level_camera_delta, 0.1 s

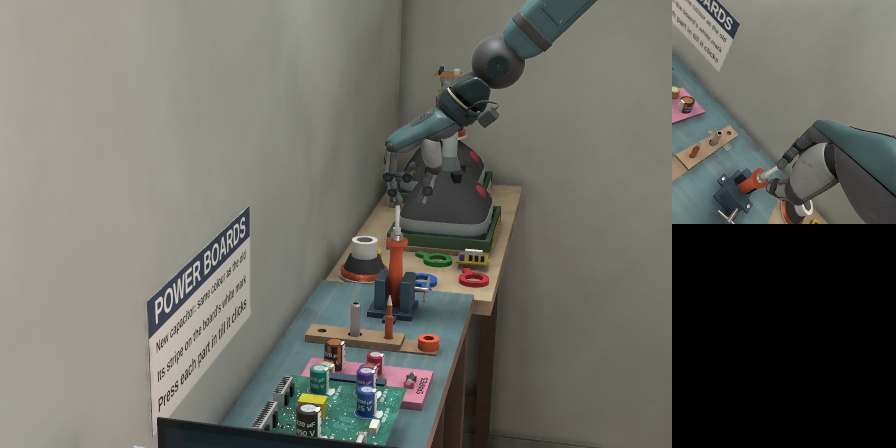R 115 472 1596, -3 100 0, -99 -3 13, 9, tips 15 29 125, 15 62 125, 7 44 75. Camera 657, 0 31 95, 100 -2 0

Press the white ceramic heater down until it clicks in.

R502501500500500497505t500500500i499511502m500499499
